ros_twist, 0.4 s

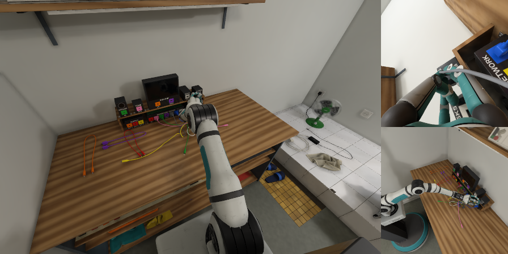R 873 -305 149, 66 -75 1, 75 66 1, 30, tips 0 28 100, 9 -2 147, 12 17 147, -12 17 147, -8 -2 147. Base. Camera 19 152 735, 67 -30 -68, -41 -91 0

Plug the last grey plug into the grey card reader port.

twist: {linear: {x: 0.004, y: -0.008, z: 0.002}, angular: {x: 0.00, y: 0.00, z: 0.00}}
gripper: {position: 0.030}
thumb: {thumb_x: 0.000, thumb_y: 0.000, thumb_z: 0.000}
index: {index_x: 0.000, index_y: 0.000, index_z: 0.000}
middle: {middle_x: 0.000, middle_y: 0.000, middle_z: 0.000}
ring: {ring_x: 0.000, ring_y: 0.000, ring_z: 0.000}
little: {little_x: 0.000, little_y: 0.000, little_z: 0.000}
cmd_vel: {linear: {x: 0.000, y: 0.000}, angular: {z: 0.000}}
